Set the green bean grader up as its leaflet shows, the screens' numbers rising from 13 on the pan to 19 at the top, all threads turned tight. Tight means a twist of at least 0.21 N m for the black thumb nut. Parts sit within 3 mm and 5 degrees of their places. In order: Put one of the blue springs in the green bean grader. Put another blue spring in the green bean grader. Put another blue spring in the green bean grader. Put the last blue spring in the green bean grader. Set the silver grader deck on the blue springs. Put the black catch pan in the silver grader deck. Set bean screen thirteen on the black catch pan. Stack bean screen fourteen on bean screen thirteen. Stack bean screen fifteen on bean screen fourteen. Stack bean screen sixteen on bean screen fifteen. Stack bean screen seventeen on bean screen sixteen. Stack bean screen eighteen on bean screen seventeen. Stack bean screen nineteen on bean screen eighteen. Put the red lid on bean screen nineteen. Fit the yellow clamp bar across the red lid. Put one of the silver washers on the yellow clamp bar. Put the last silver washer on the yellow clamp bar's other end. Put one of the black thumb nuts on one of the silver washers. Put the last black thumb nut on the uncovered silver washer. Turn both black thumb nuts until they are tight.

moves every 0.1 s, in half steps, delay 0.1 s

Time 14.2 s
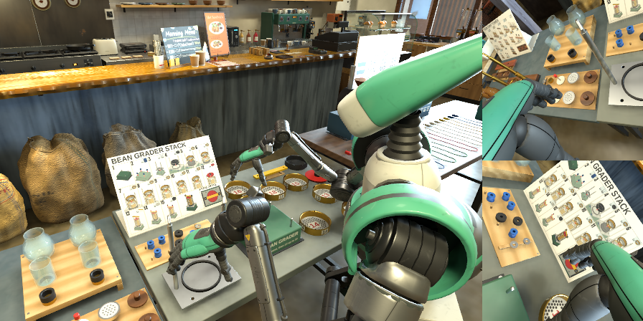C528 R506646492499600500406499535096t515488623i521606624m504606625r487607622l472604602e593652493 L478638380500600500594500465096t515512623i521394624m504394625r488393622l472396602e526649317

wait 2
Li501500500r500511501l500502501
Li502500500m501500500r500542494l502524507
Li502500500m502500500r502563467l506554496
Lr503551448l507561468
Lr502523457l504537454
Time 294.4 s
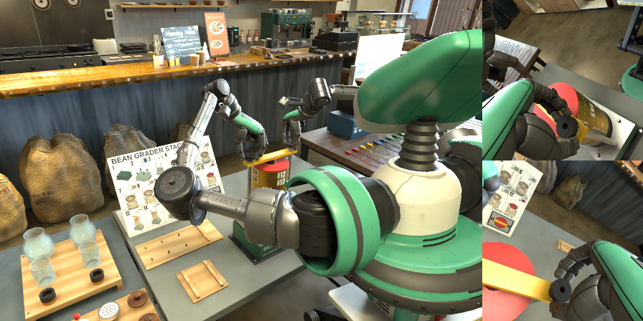C528 R539610490500600499458500591029t512523624i523567625m506566624r491540557l478541551e636571476 L506611467498600500402498482029t517477625i524432625m506432624r490458558l478459552e464599395

R503498503501384501500i500501500 L500496500504384499500
R501498504500386503500 L500498500504386499500i501499500r500500502l500500502
R500500503500386503500m500502500r500500503l501500501 L500498500503388497500t499500500i501499500m500499501r500500503
R500500503500384503500t502503500i501501501m501501501r499499508l501498508 L500500500503386497500t499497500i501500500r500501508l501502507
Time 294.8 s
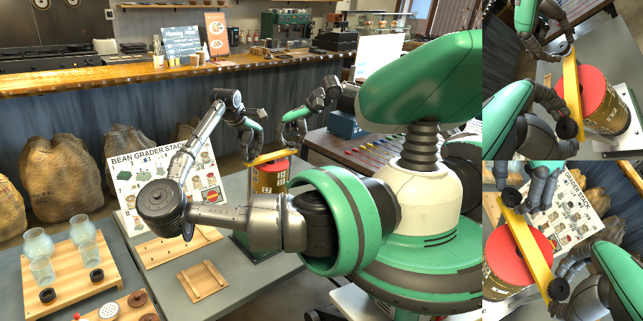C528 R540610490501600500405501531032t513522624i523570625m506569624r491540557l478541551e645580477 L507611467498600500446499416032t516478625i523431625m506430624r490458558l478459553e459597380

R500500503500384503500t502505500i501497501m501497501r499500509e439532511 L503500500501384499500t499498499i500499500
R500500500499386501500t502502500i500501501m500501501 L503498500501386499500t500494499i500502500m500502500r500501504l501501504
R500500500499448501500t501506499i499498499m500499499r500501502l500500501 L501498501501450501500t500497500m500503500r500500501
R499500499499538499500t501509498i499497499m500498499r500500497l500501498 L500500500500538503500t500498500i500501500m500501500
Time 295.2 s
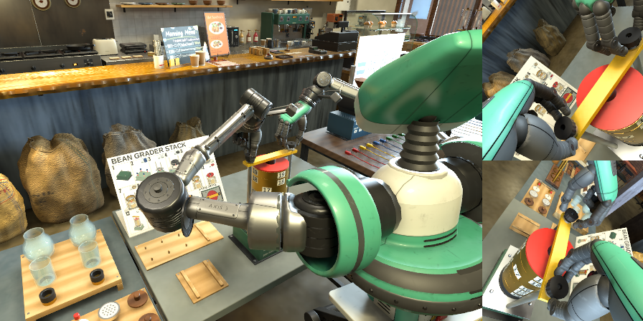C528 R540609490500600500412500452029t515524625i524569626m506568625r490540565l479539559e635587479 L507611467499600500525500403031t515476624i524430625m506430625r490460566l479461559e460594383

R501498499500596497500t501512497i500496498m500496498r500500497l501500497e571476494 L499500499497596503500t500493499i500501500m500502499r500500499l500500499
R501498496500610500500i500496499r500500497l501501497 L497498497499612501500t500488497i499503499m500503498r500500497l500500497
R499498496500612500500t503511498i499495499m500497499r500500497l501501498 L497498500499614499500l501500497
R496498496500612500500l500500498e518448487 L494500503499612499500t499489497i500504499m500504499r500500497e506512520
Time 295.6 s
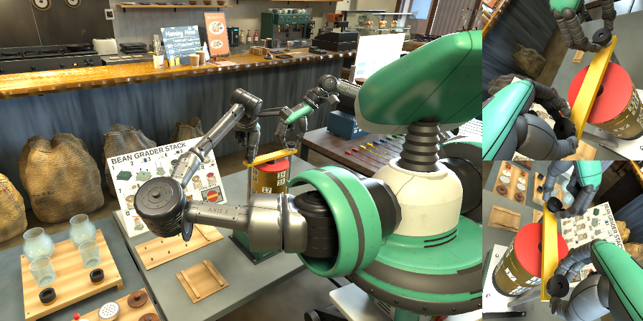C528 R541610490501600500400501497025t513527624i524568625m506567624r490540563l479539556e643584478 L507611467498600500478499403026t517474624i523433625m506432624r490460564l479461558e459596379

R494498497500612500500t505510498r500500497l500500498 L496500504499614499500r500500497l501499498
R494498497500614500500l500500498 L497498503500618500500t497489498i500502500l500500498
R494498497500616500500t503506499i500498500m500499500r500500499l500500499e435448492 L500500503499620499500t498495499i500501500m500501500r500500499l500500499
R493498499501618499500t500501500i501500500m500500499r500500501l500500501 L501500504499620499500t499500500i499500500m500500499r500500502l500501501
